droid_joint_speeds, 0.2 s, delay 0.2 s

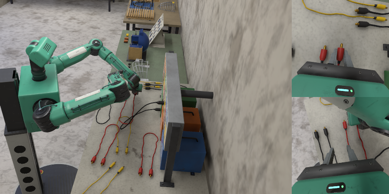R joints 109 3 -111 96 90 -43 33, 549 185 137, 24 44 -87, 89 -46 1, 43. L joints 102 28 -124 84 76 -78 124, 708 278 45, 22 45 -87, 90 -43 1, 22. Torso joints 623. Base. Camera 176 -1454 1287, 28 77 -58, 95 -29 7

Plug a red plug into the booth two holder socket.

[-0.17, -0.25, -0.01, -0.49, 0.13, 0.03, -0.31, 0.61, 0.22, -0.12, 0.15, -0.09, 0.19, -0.09, -0.41, 1.00, 0.001, 0.000, 0.000, 0.00]
